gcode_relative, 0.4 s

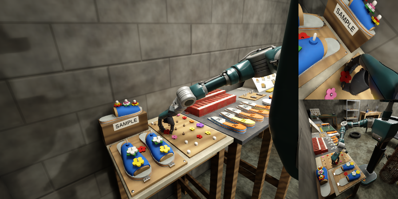R 588 -29 27, 1 -1 -100, 90 45 0, 30, tips 15 23 125, 24 68 126, 6 69 126, -10 41 66, -21 39 60. Base. Camera 39 289 419, 87 -38 -32, -42 -90 -10

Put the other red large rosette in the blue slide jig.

G91 G1 X0.0 Y0.0 Z0.0 A0.0 B0.0 C0.0 S14.5
M100 (thumb) 0.9 1.4 -2.1
M100 (index) -0.3 4.1 -1.3
M100 (middle) 0.0 4.4 -1.8
M100 (ring) 0.1 0.0 -2.4
M100 (little) -0.2 0.1 -2.0
